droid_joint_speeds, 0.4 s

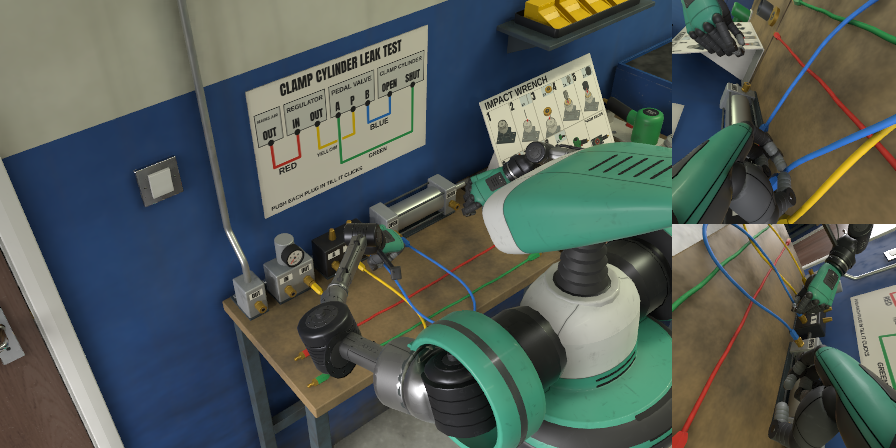R joints 74 73 -80 89 115 -43 -88, 560 -344 85, 46 -10 -88, 21 98 0, 8, tips 17 31 106, 18 64 108, 6 43 74, -10 40 66, -21 39 60. L joints 74 12 -81 63 77 -42 -48, 606 -81 31, 39 3 -92, -6 100 1, 0, tips 18 -38 106, 19 -54 108, 7 -44 65, -10 -43 59, -21 -40 54. Torso joints 269. Base. Camera -374 671 1139, 66 -43 -62, -58 -81 -6

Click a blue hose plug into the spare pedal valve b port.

[0.03, 0.26, -0.12, 0.44, -0.62, 0.34, 0.95, 0.92, 0.000, 0.000, 0.000, 0.000, 0.000, 0.000, 0.000, 0.000, 0.000, 0.000, 0.000, 0.000, 0.000, 0.000, 0.000, 0.02, 0.02, 0.01, 0.05, -0.01, -0.03, 0.03, 0.89, 0.000, 0.019, 0.003, -0.003, -0.016, 0.002, 0.000, -0.004, 0.009, 0.000, 0.002, 0.007, -0.001, 0.000, 0.003, 0.000, -0.001, 0.000, -0.001]
